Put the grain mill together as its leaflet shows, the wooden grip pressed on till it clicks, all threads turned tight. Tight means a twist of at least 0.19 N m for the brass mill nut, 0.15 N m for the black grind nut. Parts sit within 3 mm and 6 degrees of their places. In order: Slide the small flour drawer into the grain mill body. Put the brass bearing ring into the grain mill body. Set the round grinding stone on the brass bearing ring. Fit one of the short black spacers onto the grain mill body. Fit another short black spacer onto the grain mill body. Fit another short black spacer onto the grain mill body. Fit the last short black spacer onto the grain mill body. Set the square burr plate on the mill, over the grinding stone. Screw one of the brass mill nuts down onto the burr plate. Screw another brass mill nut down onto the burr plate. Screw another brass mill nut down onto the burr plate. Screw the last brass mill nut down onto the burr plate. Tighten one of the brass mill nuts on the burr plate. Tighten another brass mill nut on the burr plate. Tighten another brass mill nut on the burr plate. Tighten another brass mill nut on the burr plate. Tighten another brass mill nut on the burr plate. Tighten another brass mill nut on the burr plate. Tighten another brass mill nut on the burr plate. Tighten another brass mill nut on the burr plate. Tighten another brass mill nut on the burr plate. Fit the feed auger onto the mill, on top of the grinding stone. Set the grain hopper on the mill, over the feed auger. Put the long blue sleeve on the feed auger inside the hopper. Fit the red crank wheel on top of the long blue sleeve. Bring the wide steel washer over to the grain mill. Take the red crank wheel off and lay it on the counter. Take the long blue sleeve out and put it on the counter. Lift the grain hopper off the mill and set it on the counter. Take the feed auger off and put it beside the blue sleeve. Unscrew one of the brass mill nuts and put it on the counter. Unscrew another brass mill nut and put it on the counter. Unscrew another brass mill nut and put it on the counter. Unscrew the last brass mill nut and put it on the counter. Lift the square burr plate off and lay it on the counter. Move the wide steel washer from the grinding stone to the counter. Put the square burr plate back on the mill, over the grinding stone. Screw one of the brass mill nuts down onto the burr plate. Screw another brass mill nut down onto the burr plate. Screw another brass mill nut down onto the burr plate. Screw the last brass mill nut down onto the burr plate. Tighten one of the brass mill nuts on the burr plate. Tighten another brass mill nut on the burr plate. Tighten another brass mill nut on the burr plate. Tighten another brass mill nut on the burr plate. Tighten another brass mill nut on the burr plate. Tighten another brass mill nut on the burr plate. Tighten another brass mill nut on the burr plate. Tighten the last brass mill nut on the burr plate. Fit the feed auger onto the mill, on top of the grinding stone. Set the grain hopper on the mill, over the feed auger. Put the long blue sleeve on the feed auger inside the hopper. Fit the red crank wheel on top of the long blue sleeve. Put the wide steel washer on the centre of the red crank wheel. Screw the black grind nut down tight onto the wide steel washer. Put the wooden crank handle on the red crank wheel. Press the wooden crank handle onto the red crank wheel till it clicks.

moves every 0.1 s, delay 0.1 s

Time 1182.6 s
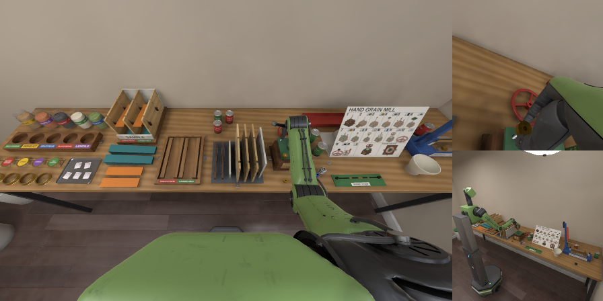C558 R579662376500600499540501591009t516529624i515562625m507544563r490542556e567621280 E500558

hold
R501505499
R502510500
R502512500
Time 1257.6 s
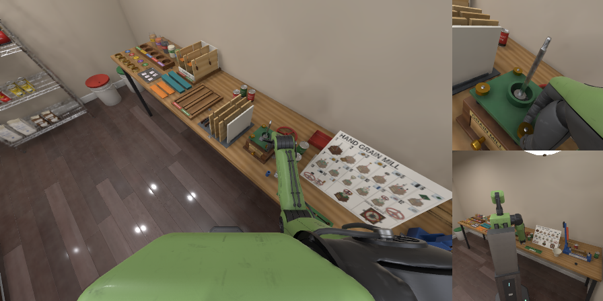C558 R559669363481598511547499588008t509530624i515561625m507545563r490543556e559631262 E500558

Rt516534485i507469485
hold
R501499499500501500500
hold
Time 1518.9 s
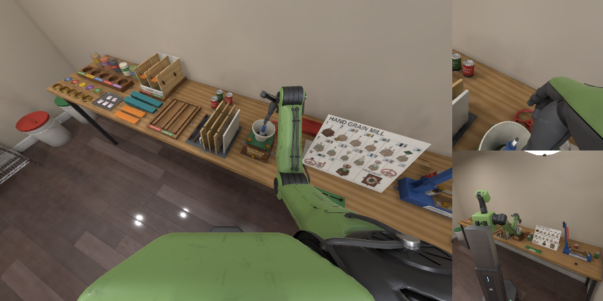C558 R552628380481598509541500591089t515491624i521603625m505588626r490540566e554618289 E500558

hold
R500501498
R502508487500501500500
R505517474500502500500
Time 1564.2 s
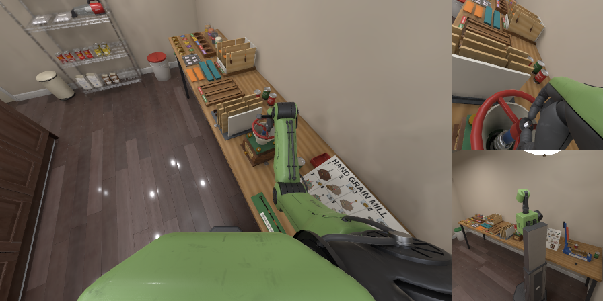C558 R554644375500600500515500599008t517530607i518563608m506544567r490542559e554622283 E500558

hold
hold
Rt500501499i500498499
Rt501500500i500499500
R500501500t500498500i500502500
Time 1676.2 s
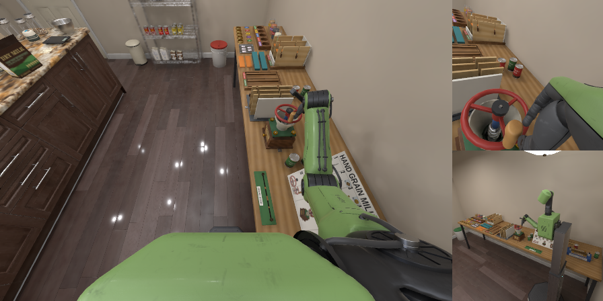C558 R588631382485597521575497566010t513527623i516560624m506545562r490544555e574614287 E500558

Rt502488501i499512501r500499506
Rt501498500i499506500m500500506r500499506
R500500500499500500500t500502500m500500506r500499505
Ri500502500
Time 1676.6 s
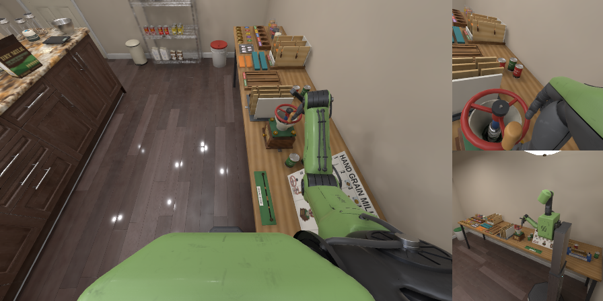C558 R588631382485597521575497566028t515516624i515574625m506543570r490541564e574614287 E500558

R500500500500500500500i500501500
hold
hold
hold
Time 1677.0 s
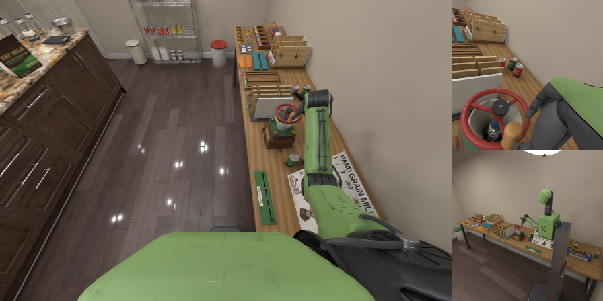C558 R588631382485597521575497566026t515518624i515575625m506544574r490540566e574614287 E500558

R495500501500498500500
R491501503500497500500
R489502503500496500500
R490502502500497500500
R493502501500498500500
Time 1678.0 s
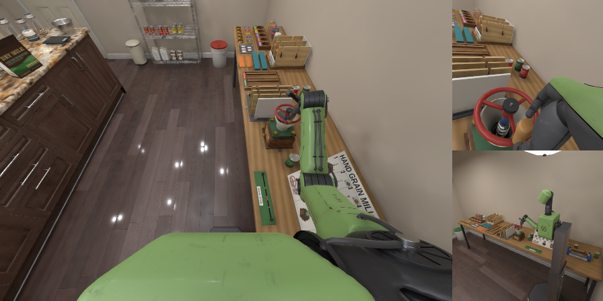C558 R583632383484597520571497570026t515518624i515575625m506544574r490540566e572615287 E500558

Rt500505500i500496500
Rt500504500i500496500
Rt500504500i500496500
Rt500504500i500496500
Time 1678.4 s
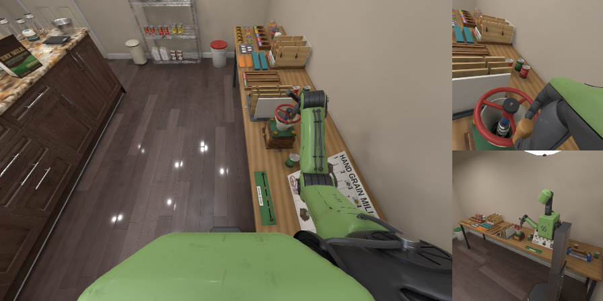C558 R583632383484597520571497570017t515524624i515570625m506544574r490540566e572615287 E500558

Rt500504500i500496500
Rt500504500i500496500
Rt500501500i500499500
Rt500505499i500495499m500500499r500500499
Rt501509497i501491497m500500497r500500497
hold
Rt500510497i501490497m500500497r500500497
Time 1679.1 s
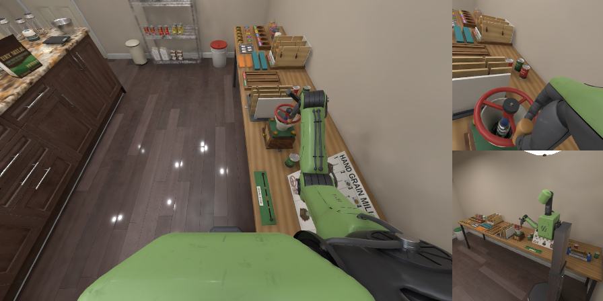C558 R583632383484597520571497570012t515528624i515566625m507544572r490540564e572615287 E500558

Ri501490498m500500497r500500497
R500499500m500500497
Rt501510498m500500497r500500497
hold
Rm500500497r500501497
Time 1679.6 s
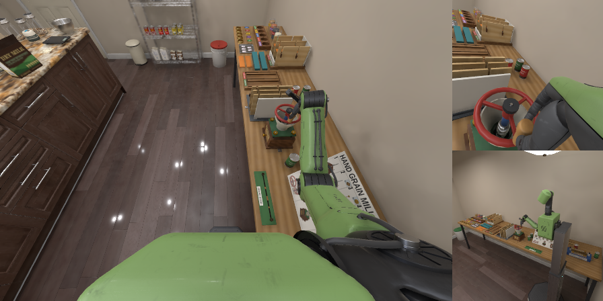C558 R583632383484597520571497570012t515528624i515566625m507544568r490540560e572615287 E500558

R501500500
R504500499500501500500m500500497r500501498
R506500499500502500500
R507500499500502500500m500501498r500501499
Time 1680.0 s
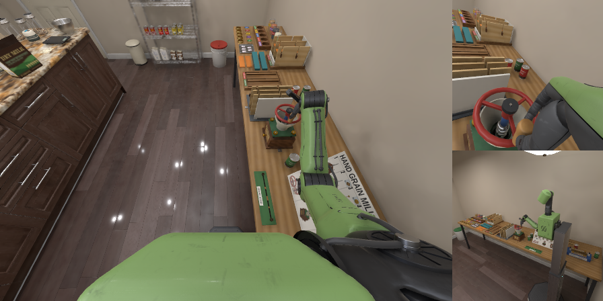C558 R584632383485597520572497570012t515528624i515566625m507544565r490541557e572614287 E500558

R506500500
R504500500500501500500
hold
hold
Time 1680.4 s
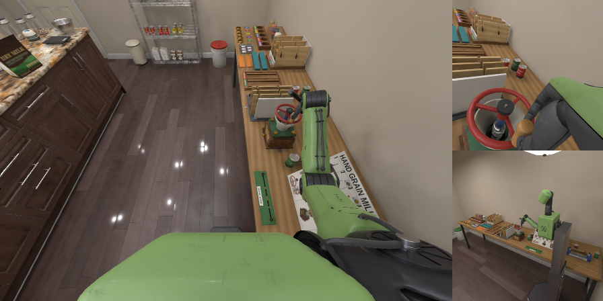C558 R586632383485597520573497568012t514528624i515565625m507545563r490542556e573614287 E500558

hold
hold
R503500500
R504500500500501500500
hold
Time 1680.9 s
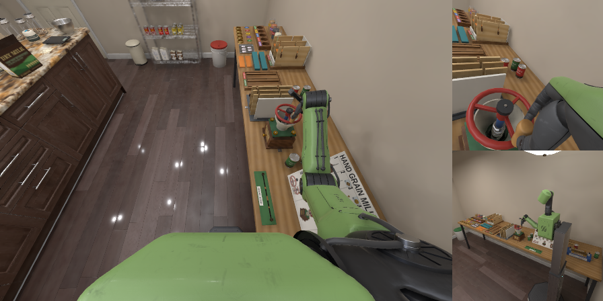C558 R586632383485597520573497568012t514528624i515565625m507545563r490542556e573614287 E500558

R502501500
Rt504511498r499501499
hold
hold
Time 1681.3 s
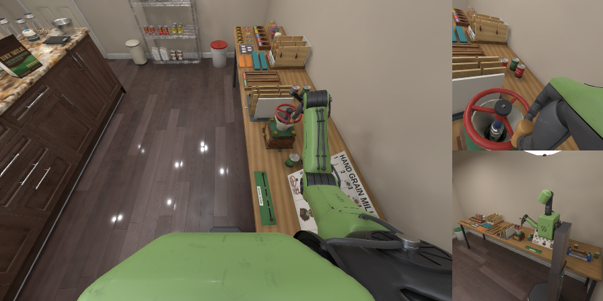C558 R587632383485597520574497567012t513528624i515565625m507545563r490543556e574614287 E500558

Rt502505499i501496499
Rt499500500i500501500r501499501
Rt500499500i500502500
Rt500498500i500503500
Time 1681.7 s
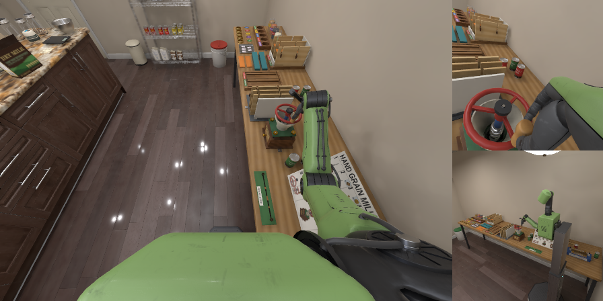C558 R587632383485597520574497567014t513526625i516566625m507545563r490543556e574614287 E500558

Rt501497500i500504500
Rt501492500i500507500m500499503r500499502
Rt501492500i500507500m500499506r500499505
R500499500r500499505
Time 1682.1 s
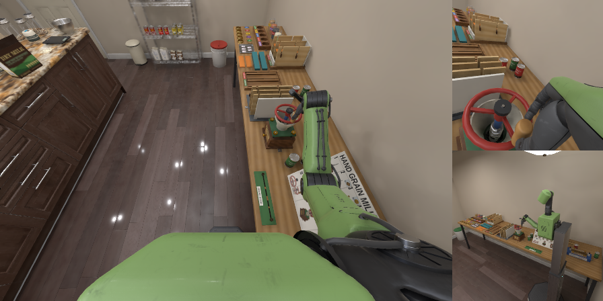C558 R587632383485597520574497567020t514523625i515571625m507544563r490542557e574614287 E500558

Rt501498500i500503500m500500506r500499506
Rm500500506r500499505
hold
hold
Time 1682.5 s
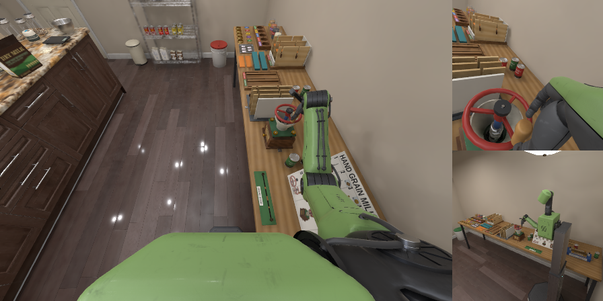C558 R587632383485597520574497567027t515517625i515576625m507543572r490540564e574614287 E500558

Rr500500501
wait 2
R500498500
R500494500
R500484500500501500500
R499473498
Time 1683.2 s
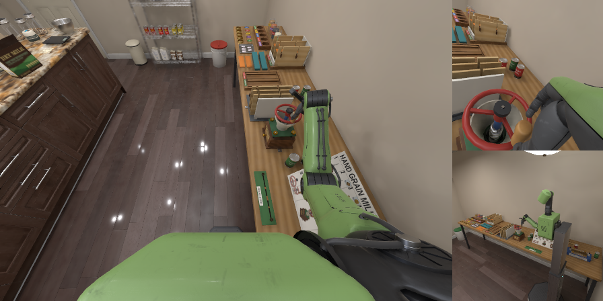C558 R587631383485597520574497567028t515517625i515576625m507544574r490540566e574614288 E500558

R497464490500502500500
R494463479500503500500
R490474466500503500500
R487487455500503500500
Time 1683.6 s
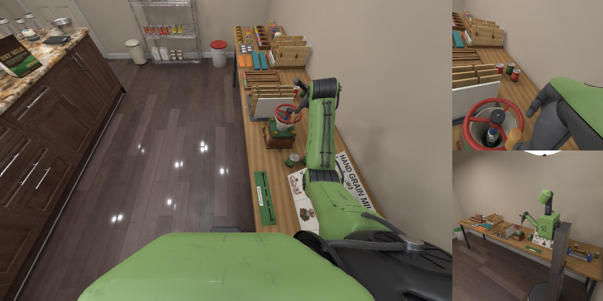C558 R586618379486597521576497565028t515517625i515576625m507544574r490540566e575611289 E500558

R485495451500503500500
R486497453499503500500
R488498460
R490499470499502500500
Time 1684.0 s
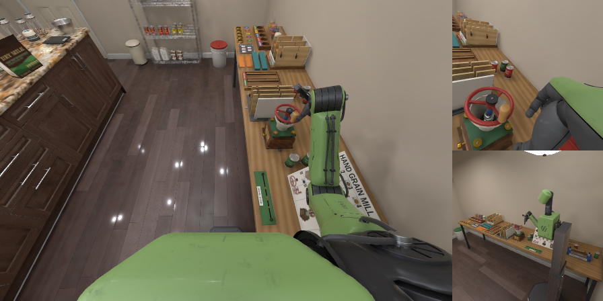C558 R581614360487597522579496561028t515517625i515576625m507544574r490540566e578617279 E500558

R494500483
hold
hold
hold
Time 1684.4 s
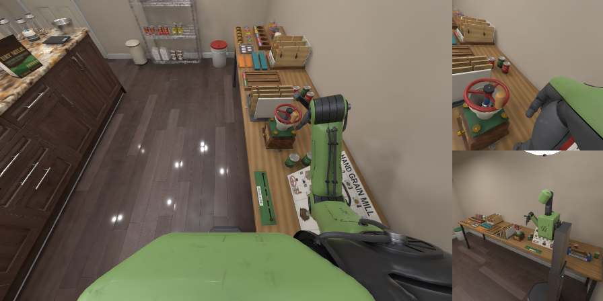C558 R579613352488597522580496560028t515517625i515576625m507544574r490540566e579620275 E500558

hold
hold
R499500500500500500500
hold
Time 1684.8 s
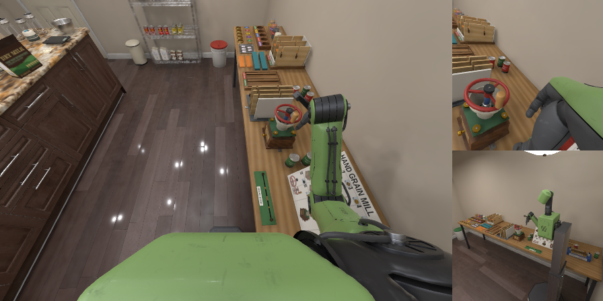C558 R579613352487597522580497560028t515517625i515576625m507544574r490540566e579620275 E500558

hold
hold
hold
hold
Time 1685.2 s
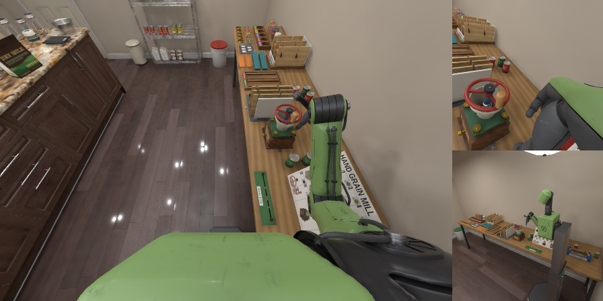C558 R579613352487597522580497560028t515517625i515576625m507544574r490540566e579620275 E500558

hold
hold
hold
hold
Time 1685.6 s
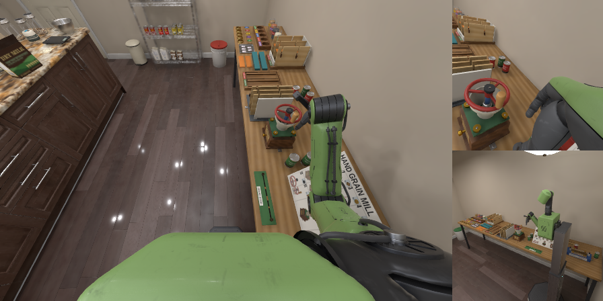C558 R579613352487597522580497560028t515517625i515576625m507544574r490540566e579620275 E500558

done
